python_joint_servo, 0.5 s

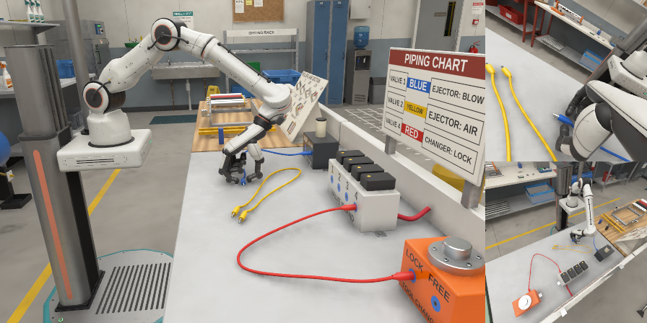R joints 22 49 77 -51 103 136, 541 -298 0, 4 -14 -99, -100 1 -4, 10, tips 24 45 155, 25 89 157, 9 62 105, -14 57 94, -30 55 85. Torso joints 533. Base. Camera 456 -1367 460, 8 94 -34, 100 -9 -3
arm.servo_j([0.381, 0.848, 1.339, -0.883, 1.803, 2.366])
arm.gripper.move(0.010)
arm.move_thumb(0.024, 0.045, 0.155)
arm.move_index(0.025, 0.089, 0.157)
arm.move_middle(0.009, 0.062, 0.105)
arm.move_ring(-0.014, 0.057, 0.094)
arm.move_little(-0.030, 0.055, 0.085)
torso.move(0.533)
base.move(0.000, 0.000, 0.000)

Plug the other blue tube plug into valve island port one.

arm.servo_j([0.381, 0.847, 1.343, -0.880, 1.799, 2.368])
arm.gripper.move(0.002)
arm.move_thumb(0.024, 0.050, 0.155)
arm.move_index(0.026, 0.083, 0.157)
arm.move_little(-0.030, 0.055, 0.084)
base.move(0.000, 0.000, 0.001)
